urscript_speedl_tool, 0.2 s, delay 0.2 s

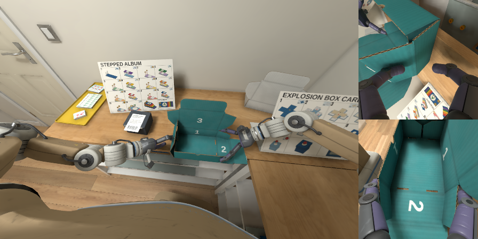R 196 521 280, -77 63 5, 6 0 100, 126, tips 0 -79 143, 0 80 144. L -48 506 287, 73 48 48, -56 82 4, 47, tips 0 32 130, 0 -31 130. Base. Head 12 50. Camera 573, 0 77 64, 100 0 0

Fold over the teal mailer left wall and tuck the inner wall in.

speedl(in_tool([0.000, 0.000, 0.000, 0.00, 0.00, 0.00]), a=5) # right
rq_move(0) # right
set_thumb([0.000, 0.000, 0.000]) # right
set_index([0.000, 0.000, 0.000]) # right
speedl(in_tool([0.033, -0.014, 0.049, -0.62, -0.03, 0.38]), a=5) # left
rq_move(162) # left
set_thumb([0.000, 0.000, 0.000]) # left
set_index([0.000, 0.008, -0.001]) # left
set_base([0.000, 0.000, 0.00])
set_head([0.00, 0.00])
